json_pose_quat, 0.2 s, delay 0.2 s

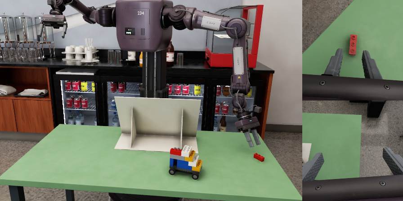R 345 -393 546, 60 28 -75, 46 -89 4, 110. L 175 665 68, 31 47 -82, 83 -56 0, 35. Base. Camera 1428 721 633, -86 -42 -29, -44 90 1
{"right": {"position": [0.345, -0.393, 0.546], "rotation": [0.064, -0.907, -0.227, -0.347], "gripper": 0.110}, "left": {"position": [0.175, 0.665, 0.068], "rotation": [0.141, -0.844, -0.447, -0.261], "gripper": 0.035}, "base": [0.000, 0.000, 0.000]}

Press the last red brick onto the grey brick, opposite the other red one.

{"left": {"position": [0.183, 0.676, 0.047], "rotation": [0.142, -0.845, -0.443, -0.264]}}
